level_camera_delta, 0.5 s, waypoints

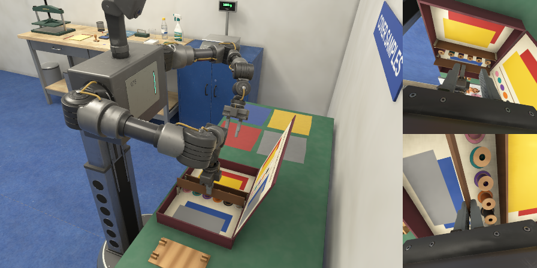R 38 865 864, 0 100 0, 39 0 92, 5. L 139 718 1079, -21 85 -49, 92 0 -40, 40. Base. Camera 1752, 0 56 83, 100 0 0

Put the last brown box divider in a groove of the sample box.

R499514500500500500501 L500500500 B500500500
